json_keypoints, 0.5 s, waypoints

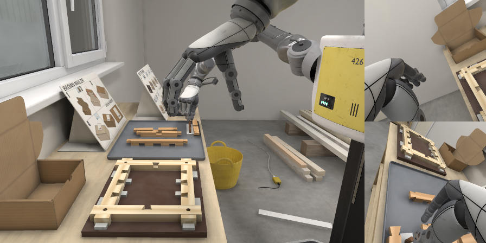R 454 -483 89, 1 1 -100, 70 72 1, 6, tips 16 34 134, 17 66 135, 7 47 80, -11 43 71. L 602 202 331, 0 0 -100, -100 0 0, 104, tips 9 10 133, 25 -112 135, 6 -113 135, -11 -113 131. Base. Camera 743 645 448, -21 -93 -31, -98 22 1
{"right": {"points": [453.4, -484.1, 209.1, 445.1, -492.7, 89.0, 463.3, -474.0, 89.3], "thumb": [15.9, 34.4, 134.1], "index": [16.7, 66.1, 135.0], "middle": [6.8, 47.2, 80.1], "ring": [-10.9, 43.3, 71.0]}, "left": {"points": [602.6, 201.5, 451.1, 540.6, 201.7, 331.2, 664.3, 201.7, 331.0], "thumb": [8.8, 9.9, 133.1], "index": [24.9, -112.5, 134.8], "middle": [6.5, -112.6, 135.3], "ring": [-11.4, -113.2, 131.3]}, "base": [0.0, 0.0, 0.000]}

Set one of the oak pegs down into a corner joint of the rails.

{"right": {"points": [448.7, -497.8, 189.4, 439.5, -506.9, 69.4, 458.1, -488.2, 69.5], "thumb": [15.9, 34.1, 134.9], "index": [16.9, 66.8, 134.9], "middle": [6.8, 46.7, 79.9], "ring": [-10.9, 43.3, 71.1]}, "left": {"points": [602.9, 201.6, 450.9, 540.8, 201.8, 331.1, 664.5, 201.9, 330.8]}, "base": [0.2, 0.1, 0.000]}
